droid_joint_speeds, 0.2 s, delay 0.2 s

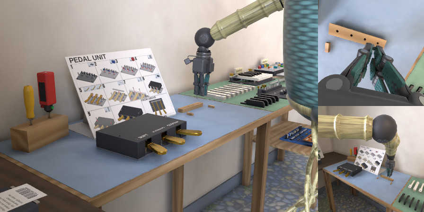R joints 91 60 60 85 92 58 25, 772 -517 77, 6 0 -100, -1 -100 0, 8. Torso joints 804. Camera -124 826 432, 62 -74 -26, -76 -65 0

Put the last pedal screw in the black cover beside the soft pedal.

[-0.09, -0.10, 0.10, 0.34, -0.23, 0.02, 0.47, 1.00, 0.046]
